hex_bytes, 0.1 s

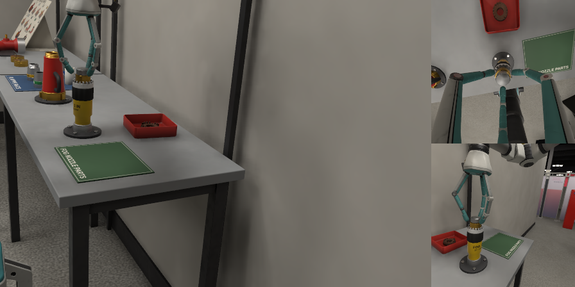R -334 248 1193, 0 100 0, -18 0 -98, 46, tips 0 -29 200, 25 15 200, -26 14 200. Base. Camera 1189, 3 33 94, 99 -10 0

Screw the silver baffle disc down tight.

7FE7F77FB7FE802564BD7800800800800800800800800800800800800
